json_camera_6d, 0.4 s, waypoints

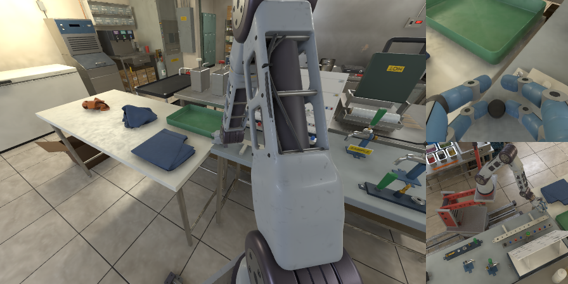R 40 -20 821, -12 4 99, 99 -9 12, 10, tips 18 -14 145, 18 12 144, -18 16 146, -18 -18 146. Base. Head -31 37. Camera 1388, 0 -80 -60
{"arm": {"position": [0.040, -0.020, 0.821], "rotation": [-0.094, -0.995, 0.034, 0.989, -0.089, 0.120], "gripper": 0.010, "thumb": [0.018, -0.014, 0.145], "index": [0.018, 0.012, 0.144], "middle": [-0.018, 0.016, 0.146], "ring": [-0.018, -0.018, 0.146]}, "base": [0.000, 0.000, 0.000], "head": [-0.541, 0.643]}

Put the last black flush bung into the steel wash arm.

{"arm": {"position": [0.060, -0.050, 0.811], "rotation": [-0.086, -0.996, 0.039, 0.990, -0.081, 0.114], "gripper": 0.014, "thumb": [0.018, -0.016, 0.147], "index": [0.018, 0.015, 0.147], "middle": [-0.018, 0.015, 0.146], "ring": [-0.018, -0.015, 0.147]}, "base": [0.000, 0.000, 0.000], "head": [-0.541, 0.643]}
